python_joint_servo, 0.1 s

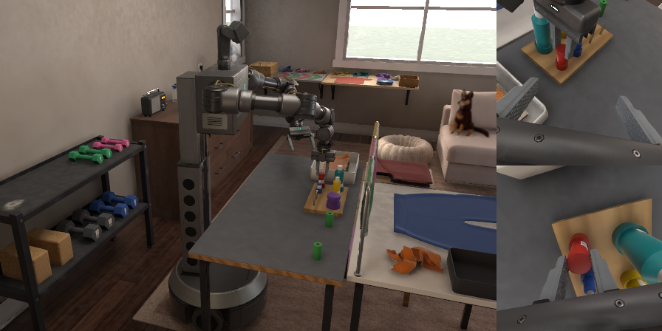R joints 88 -5 -115 70 -66 7 85, 537 -2 97, 0 0 -100, 99 -14 0, 31. L joints 69 53 -99 130 -22 -23 75, 433 113 180, 32 -71 -63, -91 -41 0, 107. Torso joints 788. Base. Camera 524 -2008 906, -16 92 -36, 98 18 1
right.servo_j([1.535, -0.093, -2.014, 1.223, -1.144, 0.115, 1.492])
right.gripper.move(0.031)
left.servo_j([1.209, 0.926, -1.720, 2.268, -0.388, -0.397, 1.302])
left.gripper.move(0.107)
torso.move(0.788)
base.move(0.000, 0.000, 0.000)

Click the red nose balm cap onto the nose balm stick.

right.servo_j([1.519, -0.097, -2.025, 1.204, -1.131, 0.110, 1.480])
right.gripper.move(0.000)
left.servo_j([1.213, 0.924, -1.719, 2.263, -0.391, -0.391, 1.306])
